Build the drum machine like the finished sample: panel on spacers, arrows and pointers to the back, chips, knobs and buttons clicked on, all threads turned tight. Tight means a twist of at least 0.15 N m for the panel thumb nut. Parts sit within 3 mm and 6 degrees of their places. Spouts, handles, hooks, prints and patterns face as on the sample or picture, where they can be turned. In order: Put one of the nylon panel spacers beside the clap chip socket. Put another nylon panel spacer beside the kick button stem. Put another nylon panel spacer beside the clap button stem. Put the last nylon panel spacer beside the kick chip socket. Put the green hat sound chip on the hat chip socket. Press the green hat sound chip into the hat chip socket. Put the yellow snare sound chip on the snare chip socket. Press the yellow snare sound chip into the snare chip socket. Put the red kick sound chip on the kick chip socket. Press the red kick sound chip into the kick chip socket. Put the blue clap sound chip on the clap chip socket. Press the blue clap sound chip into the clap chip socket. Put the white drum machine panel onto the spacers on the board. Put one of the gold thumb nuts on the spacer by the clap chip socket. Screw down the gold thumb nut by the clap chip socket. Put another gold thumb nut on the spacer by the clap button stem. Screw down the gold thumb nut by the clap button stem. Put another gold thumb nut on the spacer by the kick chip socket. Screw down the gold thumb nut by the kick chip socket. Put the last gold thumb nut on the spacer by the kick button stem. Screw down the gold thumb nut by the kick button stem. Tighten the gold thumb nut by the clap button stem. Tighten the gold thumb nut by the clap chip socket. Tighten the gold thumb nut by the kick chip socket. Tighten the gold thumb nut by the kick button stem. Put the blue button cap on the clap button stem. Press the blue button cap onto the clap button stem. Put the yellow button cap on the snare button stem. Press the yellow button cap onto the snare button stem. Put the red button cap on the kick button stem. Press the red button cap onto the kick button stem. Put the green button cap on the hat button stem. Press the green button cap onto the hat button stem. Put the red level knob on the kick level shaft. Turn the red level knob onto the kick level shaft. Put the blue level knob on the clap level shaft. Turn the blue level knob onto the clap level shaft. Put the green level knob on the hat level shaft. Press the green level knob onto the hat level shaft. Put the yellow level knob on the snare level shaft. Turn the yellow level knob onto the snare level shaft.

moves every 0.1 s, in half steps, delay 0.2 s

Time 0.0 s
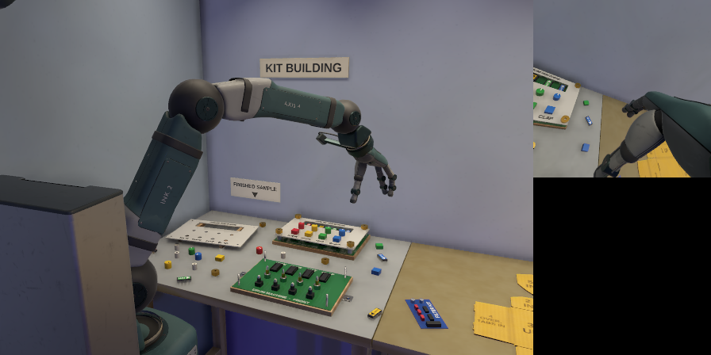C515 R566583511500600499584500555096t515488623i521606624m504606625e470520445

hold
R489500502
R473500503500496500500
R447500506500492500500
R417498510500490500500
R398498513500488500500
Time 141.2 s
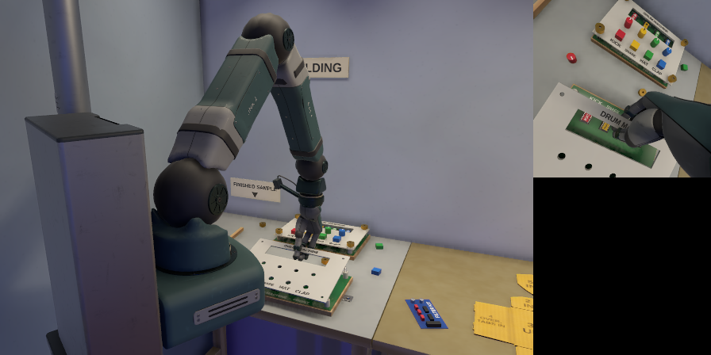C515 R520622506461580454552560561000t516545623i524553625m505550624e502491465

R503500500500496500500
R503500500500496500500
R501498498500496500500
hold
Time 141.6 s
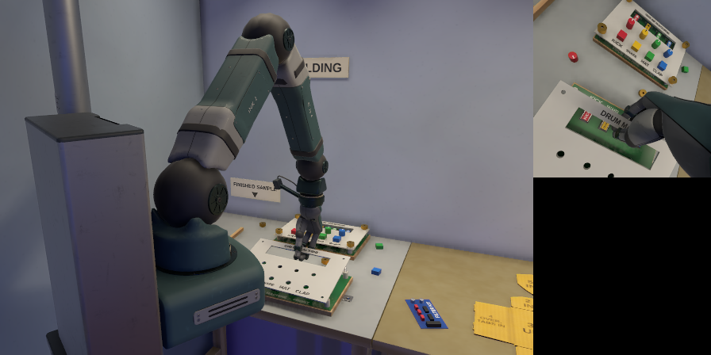C515 R520622506462580453550560562000t516545623i524553625m505550624e502491465

hold
hold
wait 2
R502500501501498498500
R502500501501496498500
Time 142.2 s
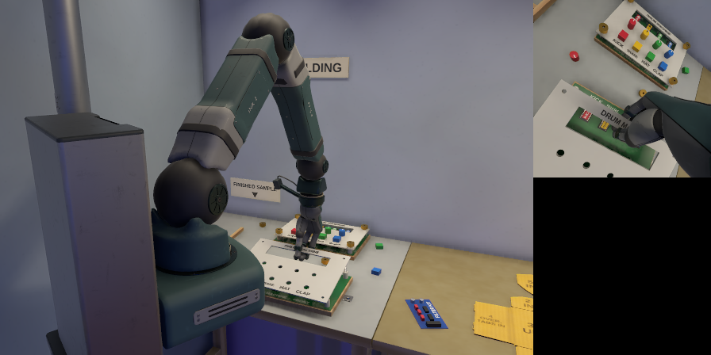C515 R520622506463580452549560563000t516545623i524553625m505550624e502491465

R500500500500494500500
R500500500500494500500
R504502505
R505504511500498500500
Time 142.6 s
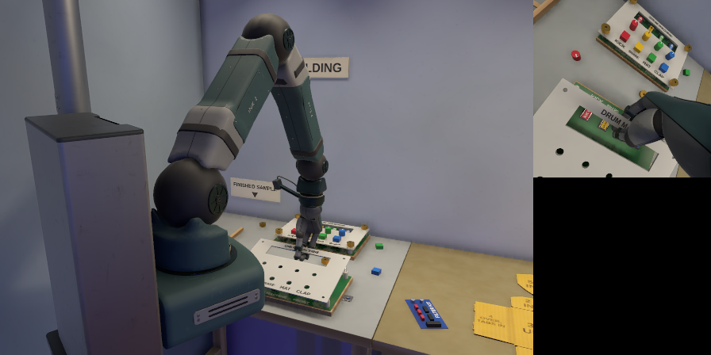C515 R521622506465580451547560564000t516545623i524553625m505550624e502491465

R507504515
R506506516
R503510510
R502512501
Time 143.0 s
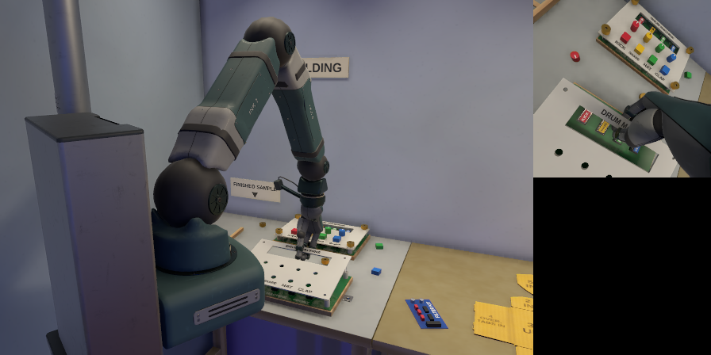C515 R522623509465580451546560565000t516545623i524553625m505550624e503493467

R500506500
R500502500
hold
hold
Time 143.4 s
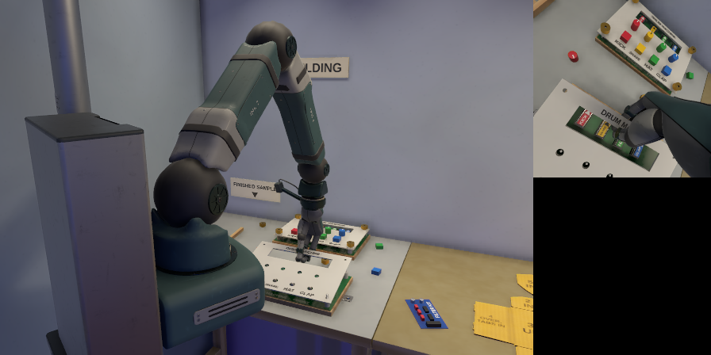C515 R522625509465580451546560565000t516545623i524553625m505550624e503495468

hold
R500500500504500498500t501507497i499496498m500497498
R500500500509498494500t500502499i500498499m500499499
R502500501517496490500t500499500i500501500m500501500
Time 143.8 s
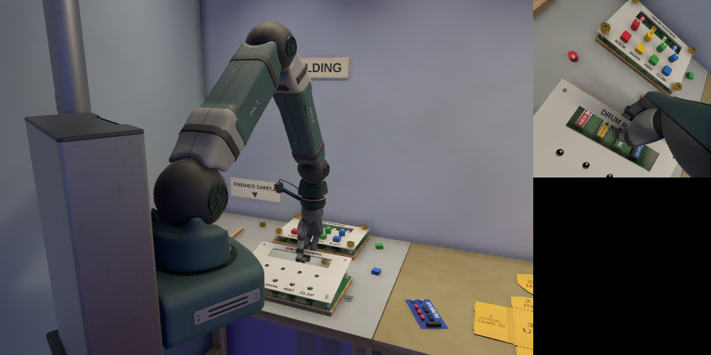C515 R522625509465580452547560565000t516545623i524553625m505550624e503494468

R502500504522494486500t500497500i500503500m500503500
R502502504523494485500t500495500i500505500m500505500
R502502504523494485500t499481500i500517500m500517501
R500502503523494485500t499477500i500520500m500517501
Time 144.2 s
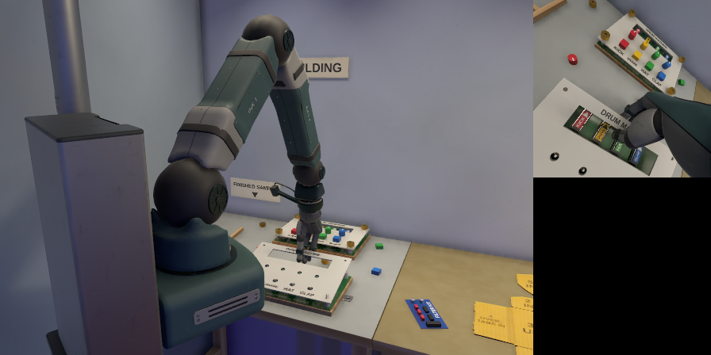C515 R523626510475589463549545575000t516541623i524557625m505553624e502491465

R500502503523494485500t500483500i499518499
R500504503524494483500t500494501i499508500m501506500
R502506501524494483500t500501501i500497501
R502506501522494483500i500493501
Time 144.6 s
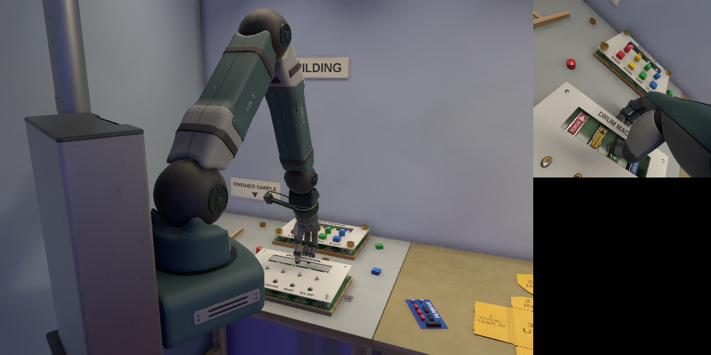C515 R523627512487597479549525583039t515521624i523578625m506571626e500489464

R502504501520494485500
R500504503516496487500i500497500m500499500
R502502501511496491500
hold
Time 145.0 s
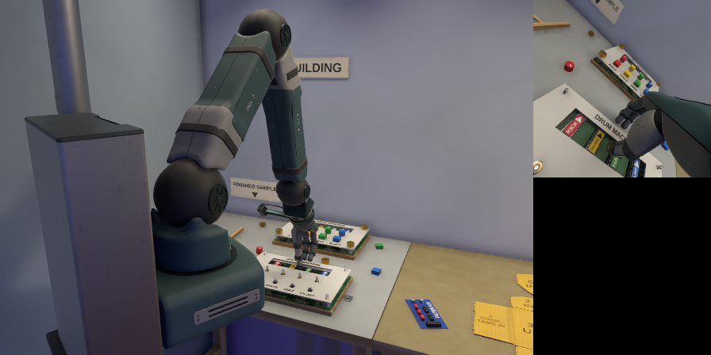C515 R524628513499600494547505588033t515523625i523571626m506571625e501490464

hold
hold
R500488500
R500474500
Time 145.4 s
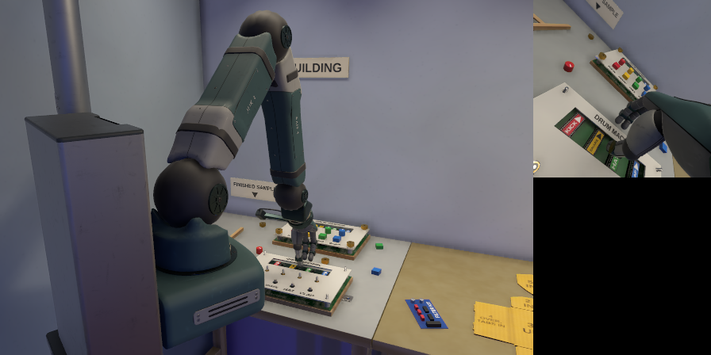C515 R524628513500600495546504589033t515523625i524571626m506571625e501490465

R500458500
R500450500
R498456499
R498468499
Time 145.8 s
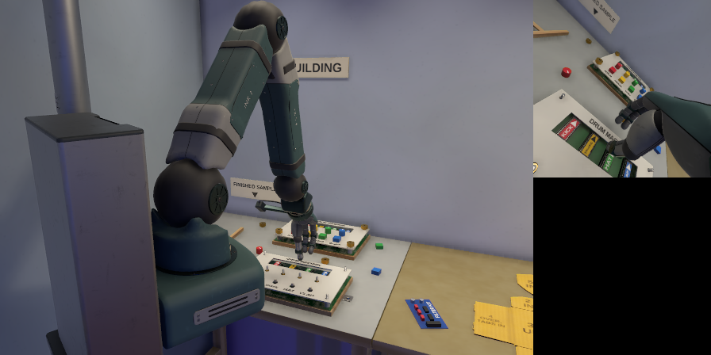C515 R524618513501600496546504588033t515523625i524571626m506571625e498484459

R500482500
hold
hold
hold
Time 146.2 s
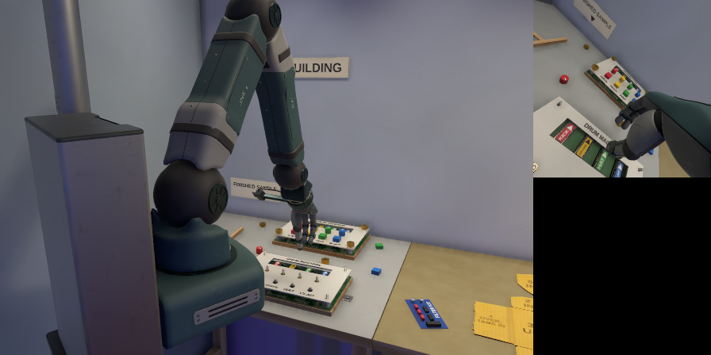C515 R524615513500600495546504588033t515523625i524571626m506571625e496482456

hold
Rt500499500i500501500m500499500
Rt500492501i499510502m499491494
Rt500479501i496523501m499480479
Rt500470499i495529498m500475461
Rt500473497i494524496m500484460
Ri495513497m501495475
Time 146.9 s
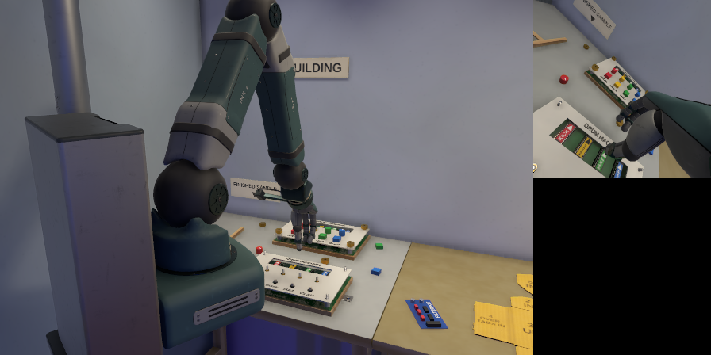C515 R524615513500600495546504588046t515510626i521587627m506555611e496482456

Rm501498490
Rm500499495
hold
R505496503t500517502i499489502
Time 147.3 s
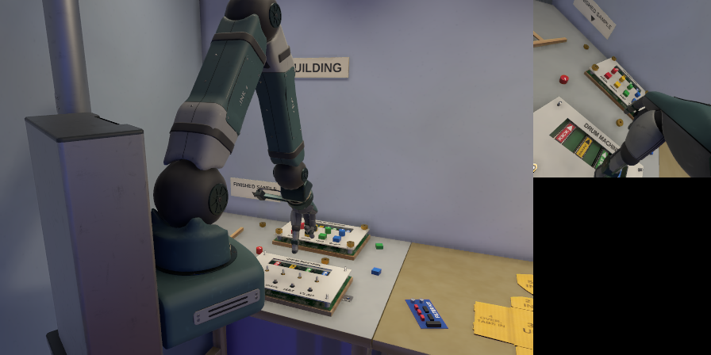C515 R524615513500600495546504588071t515488623i516606624m506543578e496482456

R511490508503502500500
R518488515503504500500t500514501i500487501
R527490521502506501500t500510500i500489500
R538496529503506500500t500510499i500490499
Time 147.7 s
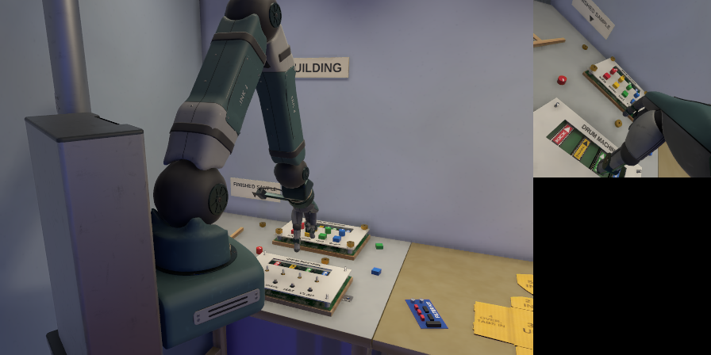C515 R526614515501600497548503588050t515504625i515594626m506543575e496481455

R547502538504508501500t500511500i500490500
R543518536504508501500t500499500i500499500
R532540525t501513499i501486499m500500498
R521552515503502500500t500502500i500495500m500500499
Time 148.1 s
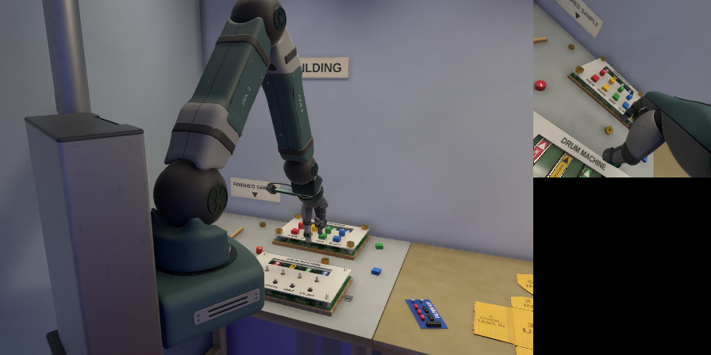C515 R534614521500600499552501585034t515514625i515582625m506543575e500485459

R515552510503502500500t500503500i500496500
R510544507
R505534503
R501522498
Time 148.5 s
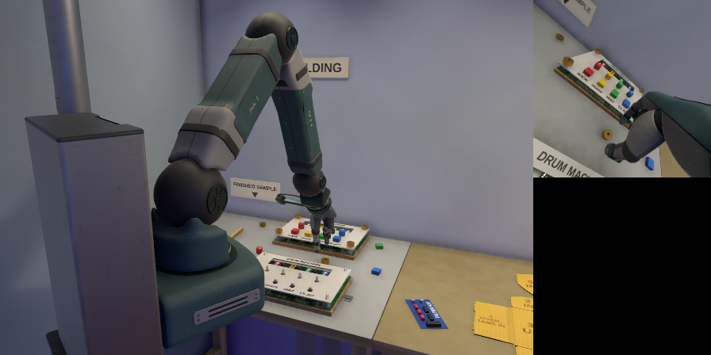C515 R538624525500600500554500584027t515518625i515576625m506543574e505494466

hold
hold
hold
R500500500
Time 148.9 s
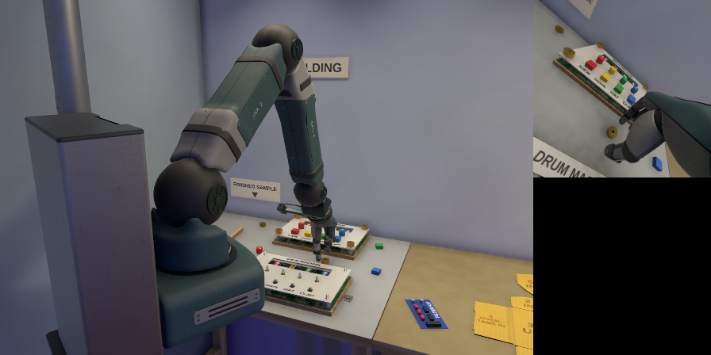C515 R539628525500600500554500584027t515517625i515576625m506543574e506496467

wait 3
R504504505t500504500i500495500
R508510510
R509518511t500505500i500495500
R506526509t500505500i500495500
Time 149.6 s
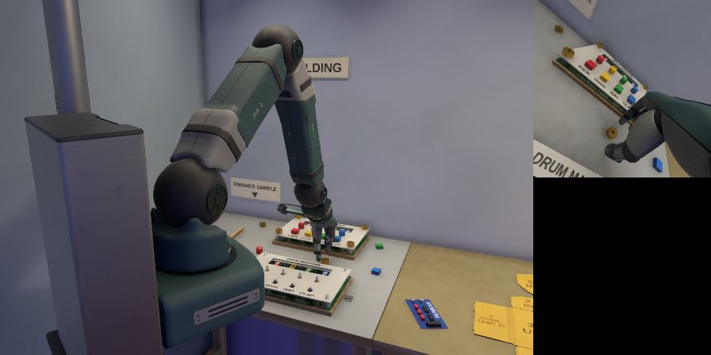C515 R540629526500600500554500584023t515520625i515573626m506543574e507497468

R504524505t500505500i500495500
R500518500t500505500i500494500
R500508500t500505500i500494500
Rt500506500i500494500
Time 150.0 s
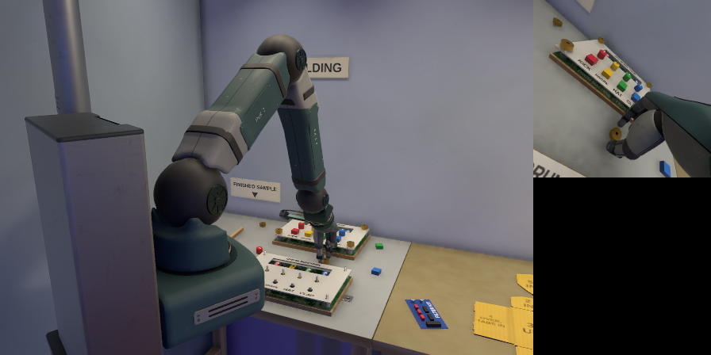C515 R540634527500600500554500584014t515526625i516567626m506543574e509501471

Rt500505500i500494500
Rt500505500i500494500
Rt500504499i500495499
Rt500509497i501491497m500500498
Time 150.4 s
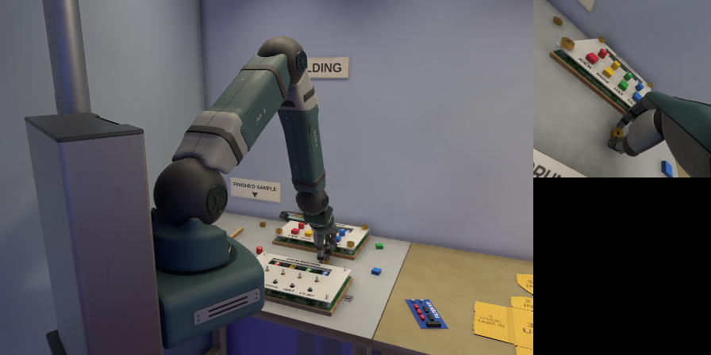C515 R540634527500600500554500584008t515530625i515562626m506543574e509501471

Rt501514495i502487495m501500497
hold
Rt501515496i502486496m500500497
Rm500500497
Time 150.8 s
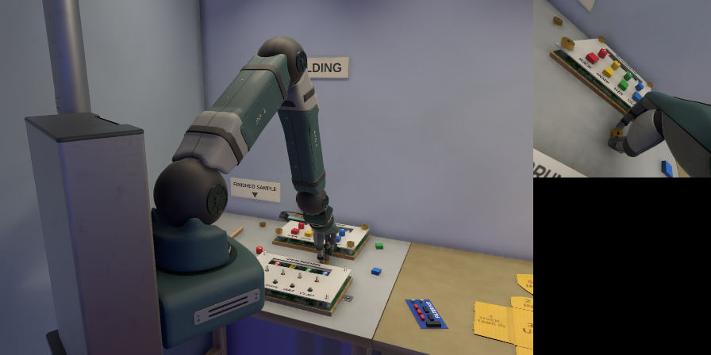C515 R540634527500600500554500584007t516531624i515561625m507543571e509501471

R500498500i502486495m500500497
R500484500
R501466496m500500497
R504442483500504500500
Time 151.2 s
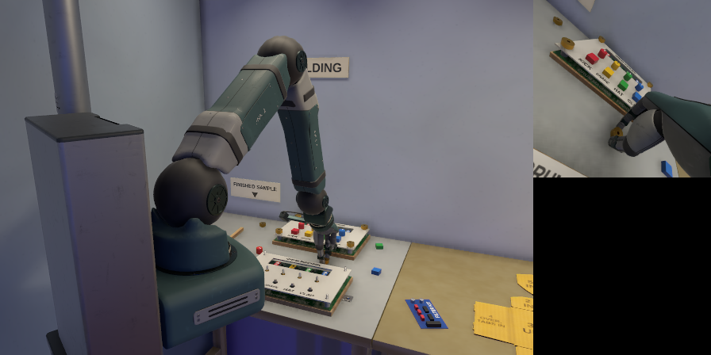C515 R540632527500600500554500584007t516531625i515561625m507543568e508500470

R511428466500506500500
R523442440500512500500m500500497
R530468416499516502500
R534490407499518502500
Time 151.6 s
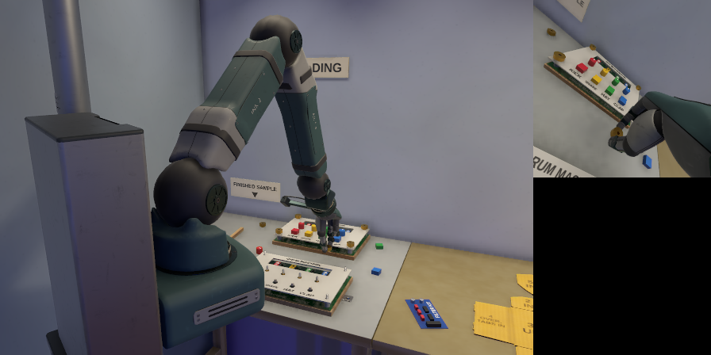C515 R543620520500600501558499581007t516531625i515561625m507543565e506490461

R532504410500518500500m500501499
R524512434500514500500
R516516460500508500500
R509512480
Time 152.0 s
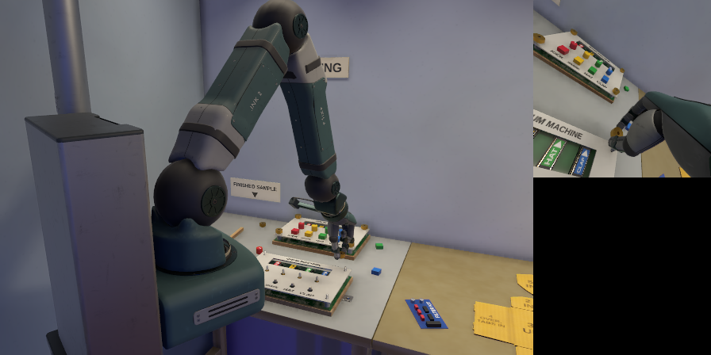C515 R549621502500600501568500573007t516531625i515561625m507544563e509486454

hold
hold
R503500500500500500500
R502500501
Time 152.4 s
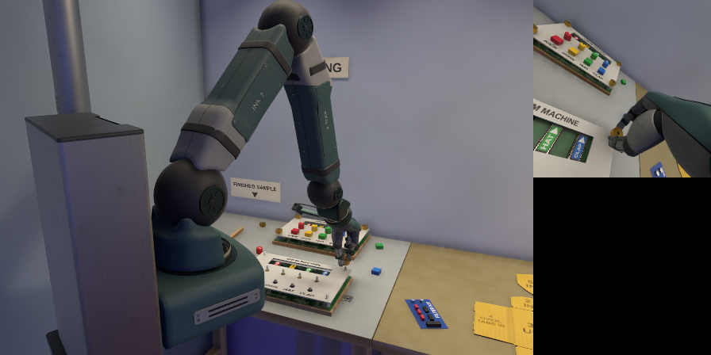C515 R550622500500600500569500572007t516531625i515561625m507544563e510487453

R500500500
hold
hold
R500504500
R500508500
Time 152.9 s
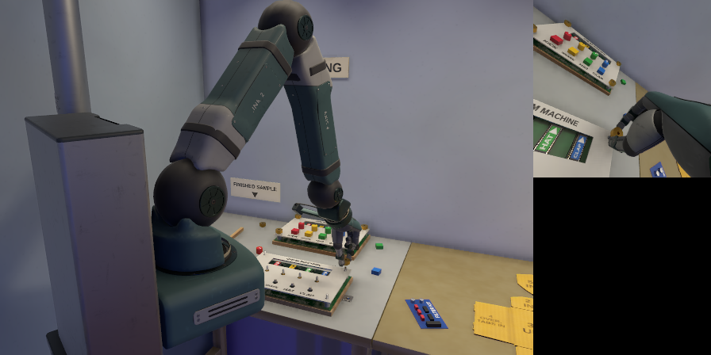C515 R550622500500600500569500572007t516531625i515561625m507544563e510487454

R500510500
R502508501
R502506501
R500506500
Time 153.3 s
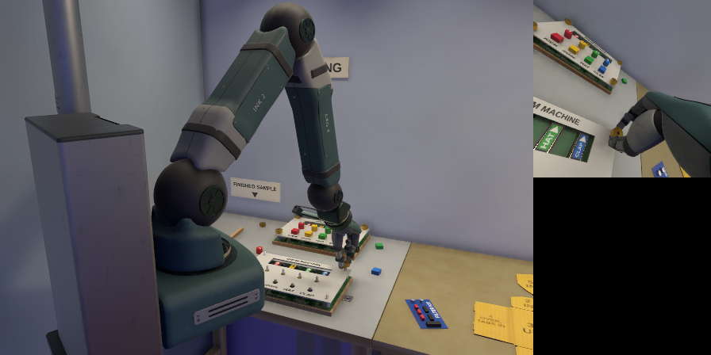C515 R550624500500600500569500572007t516531625i515561625m507544563e511488455

R500508500
R500508500
hold
hold
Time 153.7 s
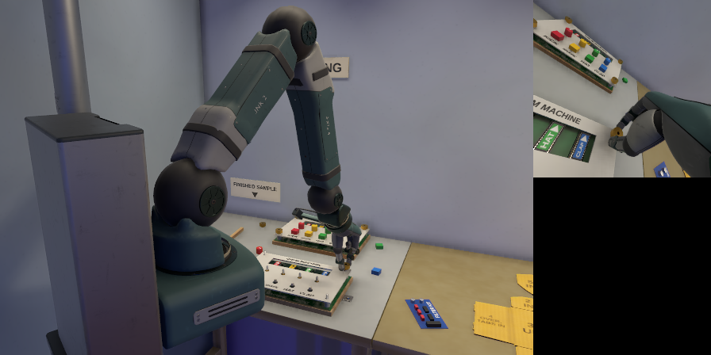C515 R550626500500600500569500572007t516531625i515561625m507544563e512490456

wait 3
Rt500507498i501493498
Rt500499500i500499500
Rt500498500i500502500
Rt500496500i500504500
Rt500496500i500504500
hold
Rt500499500i500502500m500499505
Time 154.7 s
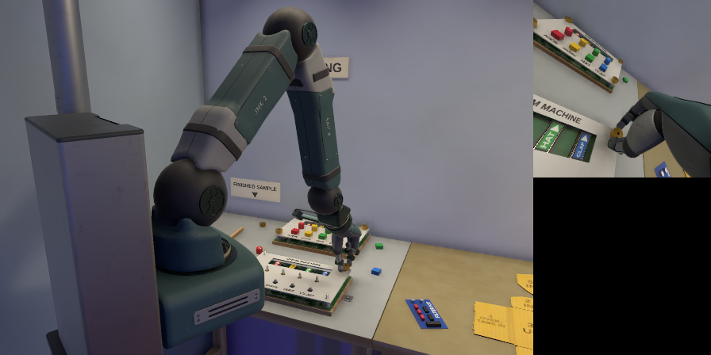C515 R550625500500600500569500572012t515527625i515564626m507544563e512490456

Rm500499506
R484500501499498502500m500500506
R458500504499492502500t500501500m500500503
R472500488500496500500m499500502
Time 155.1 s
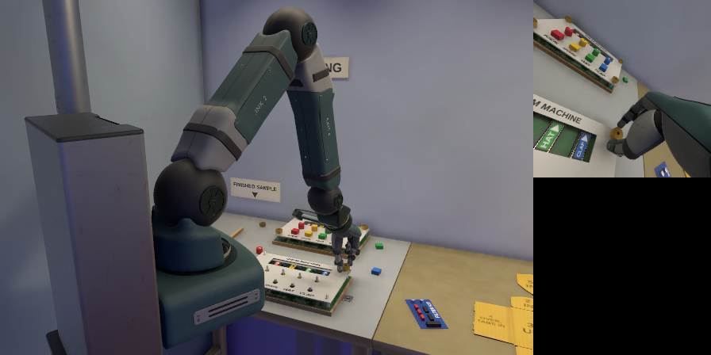C515 R549625500500600500569500572015t515525625i515567626m507543568e512489456

R524500456500512500500m499500502
R561502462500518500500m500500502
R566504500m500500504
R533500547500498500500i500496499m500500502
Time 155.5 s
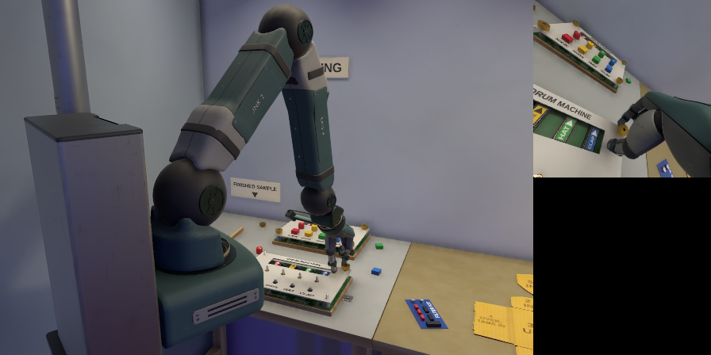C515 R551626496500600500572500570016t515526625i515571626m506543571e513489454

R475500570500484500500m500500502
R440498541500482500500
R434498493501490498500t514508500
R470500452500504500500t509509499
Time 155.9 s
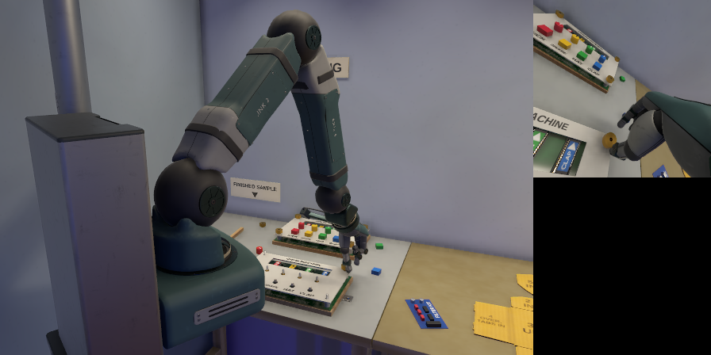C515 R551626504499600499567501574024t504516625i516567625m506543573e511491458

R527500431502518501500t502503499
R560500457500518500500t499500500
R566502500499510502500
R534500546500498500500
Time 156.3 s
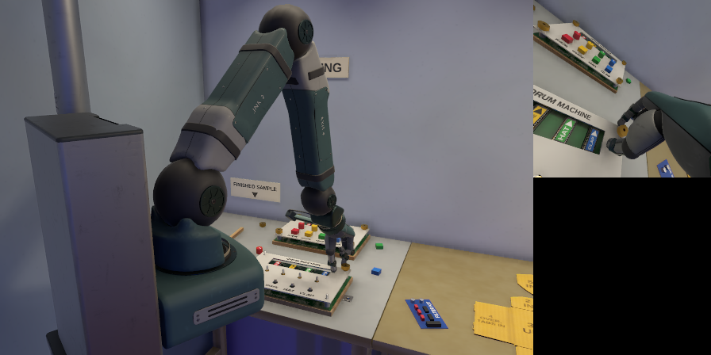C515 R549625496500600500571500570017t517527624i516574626m506543574e513489454

R476500569500484500500
R440500543500482500500
R433498494501490498500t513508500
R469500451500504500500t509510499
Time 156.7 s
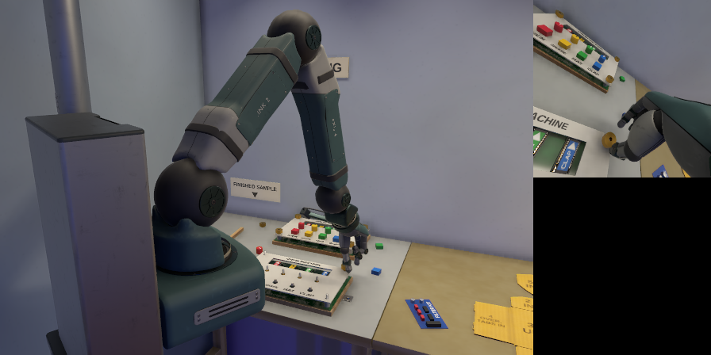C515 R549626505500600500567500575022t509519625i516567625m506543574e511491458

R527500431500516500500t502503500
R562500458500518500500t499500500
R566504500
R534500546500498500500
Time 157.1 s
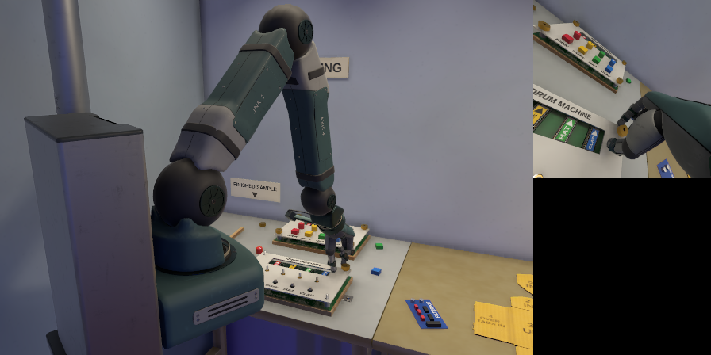C515 R551626496500600500572500570015t516527624i516571626m506543574e513489454

R476500569500486500500
R440498543500482500500
R433498494t514507501
R469500451501504498500t511510499
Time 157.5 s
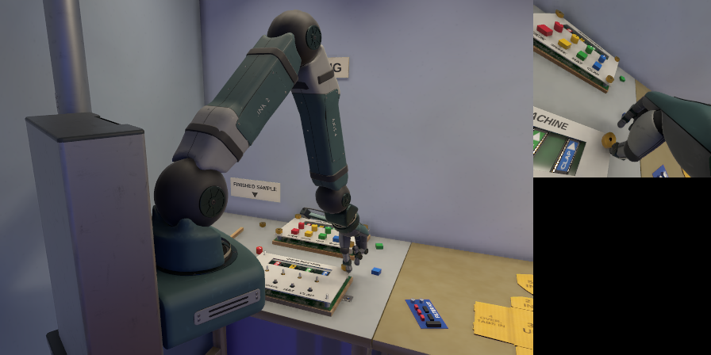C515 R551626504499600499568501574024t503516624i516567625m506543574e511491458

R525500430500516500500t503503500
R561500455500518500500t499500500
R567504503
R533500547500498500500
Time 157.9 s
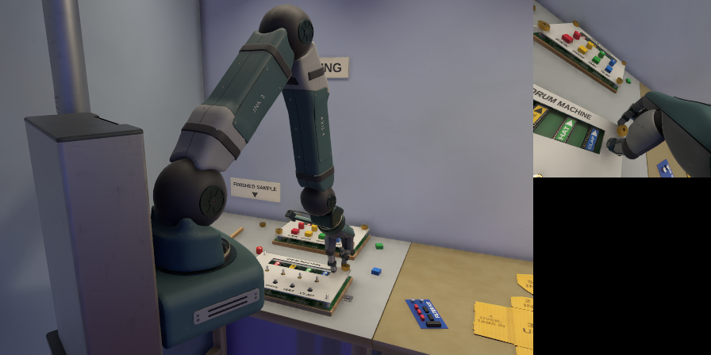C515 R549625496500600500571500571017t517527624i516574626m506543574e513489454

R476500569500486500500
R441500542500482500500
R433498494t514507500
R467500453500504500500t510510499
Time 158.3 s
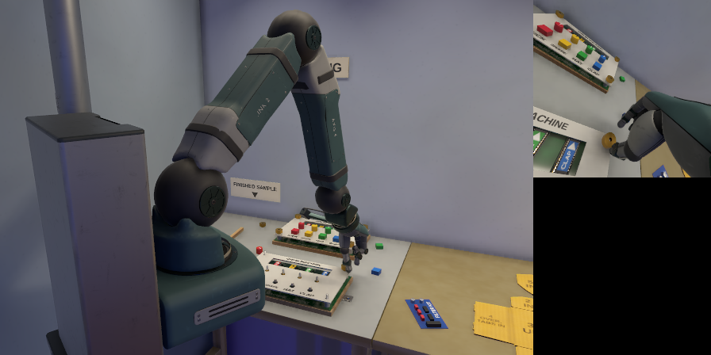C515 R549626505500600500566500575022t508518625i516567625m506543574e512491458

R527500431500516500500t502503500
R561500455500518500500t499500500
R566504500
R533500547500498500500
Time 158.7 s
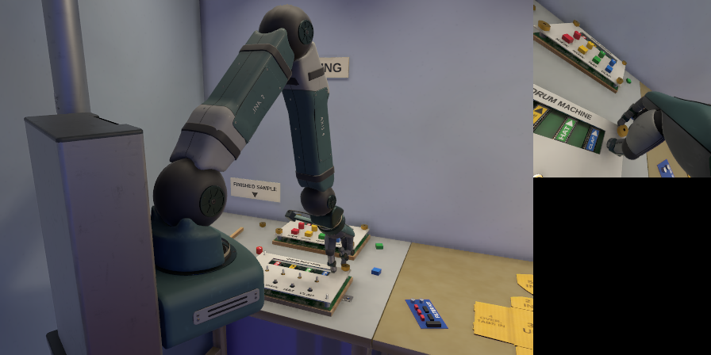C515 R549626496500600500571500571017t517527624i516574626m506543574e513489454

R476500569500484500500
R441500542500482500500
R433498494t513508501
R467500453500504500500t509510500
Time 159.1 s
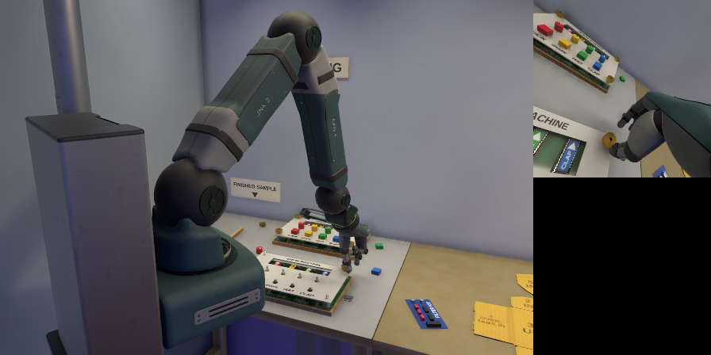C515 R551626504500600499567501574024t504516624i516567625m506543574e512491458

R527500431500516500500t502503500
R563500456500518500500
R566504500t499499500
R534500546500498500500t499499500
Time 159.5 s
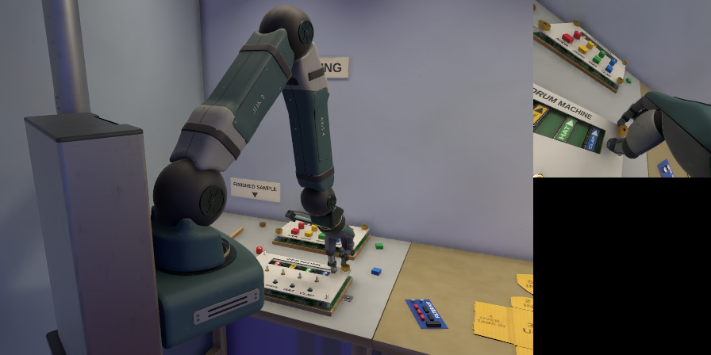C515 R551626496500600500572500570015t516527624i516571626m506543574e513489454

R476500569500486500500
R438500542500482500500
R433498494t514507500
R470500452500504500500t509510499
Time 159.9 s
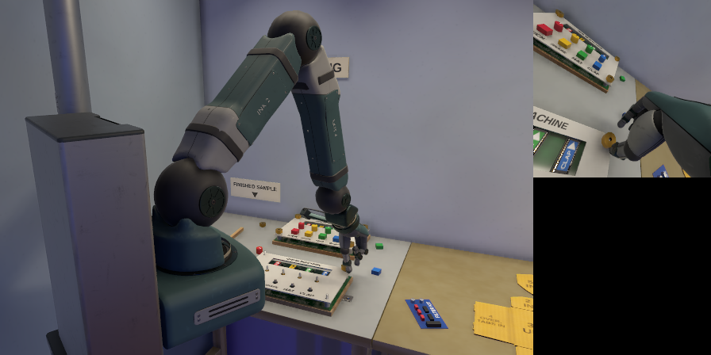C515 R551626504499600499568501574024t503516624i516567625m506543574e512491458

R527500431502516501500t502503500
R560500457500518500500t499500500
R565504502499510502500
R533500547500498500500
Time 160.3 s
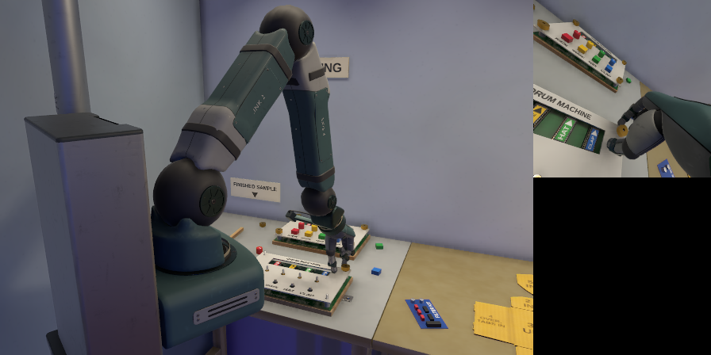C515 R549626496500600500571500571017t517527624i516574626m506543574e513489454

R476500569500484500500
R438500542500482500500
R433498494501490498500t514507501
R470500452501504498500t509509499
